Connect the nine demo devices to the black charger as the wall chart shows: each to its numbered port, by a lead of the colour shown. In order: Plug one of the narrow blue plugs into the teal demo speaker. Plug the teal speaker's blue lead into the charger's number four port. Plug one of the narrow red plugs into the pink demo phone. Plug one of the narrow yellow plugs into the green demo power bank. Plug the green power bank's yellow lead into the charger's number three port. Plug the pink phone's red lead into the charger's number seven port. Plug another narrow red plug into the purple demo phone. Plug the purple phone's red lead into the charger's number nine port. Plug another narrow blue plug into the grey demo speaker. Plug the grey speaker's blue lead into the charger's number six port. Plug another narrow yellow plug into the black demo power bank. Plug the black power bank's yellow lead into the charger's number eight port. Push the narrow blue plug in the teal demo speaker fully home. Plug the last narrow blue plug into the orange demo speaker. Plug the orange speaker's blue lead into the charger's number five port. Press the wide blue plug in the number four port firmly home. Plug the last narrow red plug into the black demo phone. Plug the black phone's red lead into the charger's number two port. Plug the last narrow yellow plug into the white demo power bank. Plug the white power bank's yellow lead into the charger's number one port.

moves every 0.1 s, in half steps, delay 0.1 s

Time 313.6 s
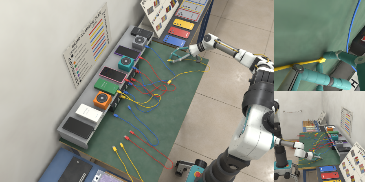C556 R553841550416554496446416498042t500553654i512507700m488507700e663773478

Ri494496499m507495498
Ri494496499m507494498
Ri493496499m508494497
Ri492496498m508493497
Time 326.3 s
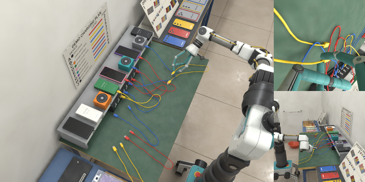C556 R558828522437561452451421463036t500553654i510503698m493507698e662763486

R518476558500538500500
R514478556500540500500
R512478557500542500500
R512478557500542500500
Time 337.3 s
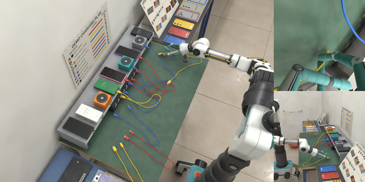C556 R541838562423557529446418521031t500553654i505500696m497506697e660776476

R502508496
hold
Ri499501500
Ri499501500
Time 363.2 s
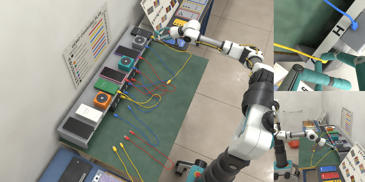C556 R526811574428561534440421515035t500553654i509505698m492502698e648765489

Ri497500499
Ri506504499m494503499
Ri506503498
Ri507503499m495503498
Ri505503501m493505501
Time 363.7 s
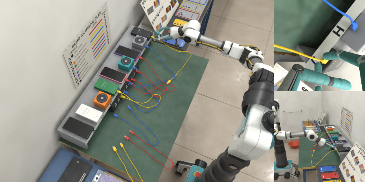C556 R526811574428561534440421515044t500553654i515508696m487505696e649765489

Ri503502503m495505503
Ri501501503m498504503
Rm500502502
hold
hold
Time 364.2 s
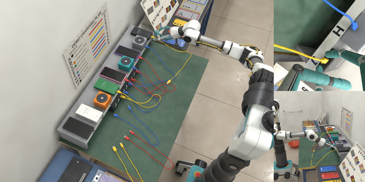C556 R526811574428561534440421515050t500553654i517510699m482510700e649765489

hold
R518478488
R537464480500498500500
R558462465498488501500
R571476451495476503500
R573496443493464505500e576440501
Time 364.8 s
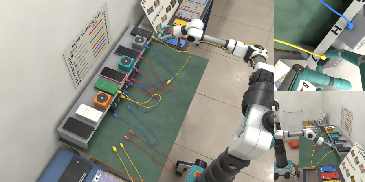C556 R532807570427561531440421513050t500553654i517510699m482510700e660758489

R570510440492458503500e556464493
R568518439492454503500
R565520439492452506500
R561522437492452506500
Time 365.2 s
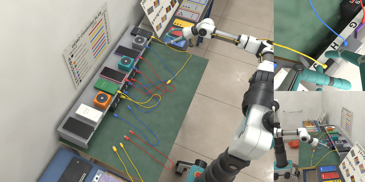C556 R544809559421560510439420502050t500553654i517510699m482510700e669755487

R554522434492452506500
R539526430493452505500
R524528425495452503500
R509532421497454502500
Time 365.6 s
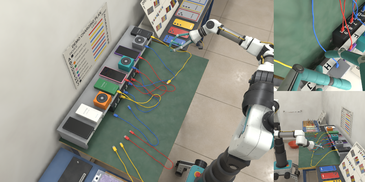C556 R552814546420558485444418489050t500553654i517510699m482510700e668760485

R499534421498456501500
R495536419498456501500
R493536420499456503500
R492536418499456503500e449520511
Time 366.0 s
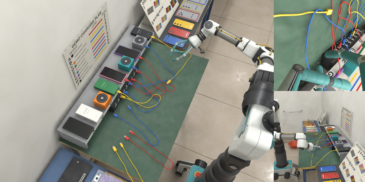C556 R553820532426556464449417476050t500553654i517510699m482510700e662763485

R492538421498456501500
R493534422498458501500
R492532428498462501500
R494524441500470500500
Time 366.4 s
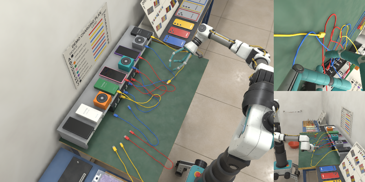C556 R552827517437555445458416464050t500553654i517510699m482510700e654767486

R497516456500478500500
R499506474500486500500
hold
R501498494
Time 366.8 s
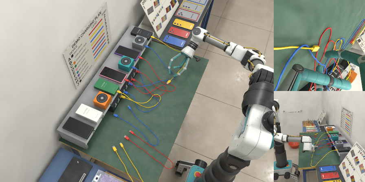C556 R551830510444554438464416460050t500553654i517510699m482510700e651769486

hold
hold
hold
R494504492500494500500
R487510487500486500500
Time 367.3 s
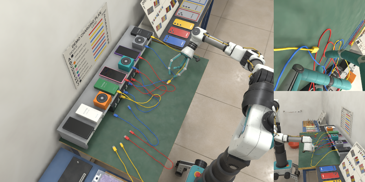C556 R551830510444554437464416460050t500553654i517510699m482510700e650769486

R481516484500480500500
R479516483502478499500
R479518480503476501500
R480518482503476501500
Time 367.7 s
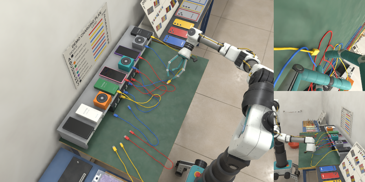C556 R549833507452554431469416456050t500553654i517510699m482510700e639771487

R483522482500482500500
R486524483500488500500
R493524486
R497520492502500499500
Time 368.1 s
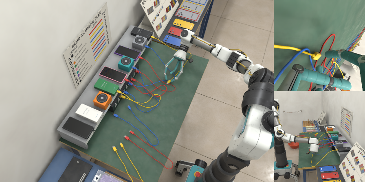C556 R546838504459554426474416453050t500553654i517510699m482510700e630773487

R502512496502504499500
R503504498502506499500
R506500498500508500500
R505498497500508500500
